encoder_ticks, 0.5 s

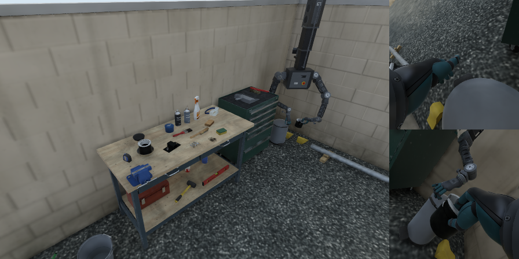R joints -30 37 -88 58 -130 -72 138, -146 -181 474, 36 30 -88, 55 70 46, 7, tips 15 33 124, 22 55 125, 4 55 125, -13 64 121. L joints 1 16 -96 79 22 -58 -84, -34 19 413, 29 5 -96, 94 18 30, 0, tips 64 -96 80, 23 -80 105, 5 -84 111, -13 -79 106. Torso joints 265. Base. Camera -2959 1453 2096, 85 0 -52, -1 -100 0
1706,2467,1042,2703,574,1229,3616,7,15,33,124,22,55,125,4,55,125,-13,64,121,2061,2233,952,2948,2293,1384,1095,0,64,-96,80,23,-80,105,5,-84,111,-13,-79,106,265,0,0,2048

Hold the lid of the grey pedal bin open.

1747,2511,1017,2756,534,1276,3607,0,17,65,109,21,42,119,4,49,122,-13,58,119,2068,2163,903,2778,2366,1437,931,0,64,-96,79,23,-81,105,4,-84,111,-13,-78,106,265,0,0,2048
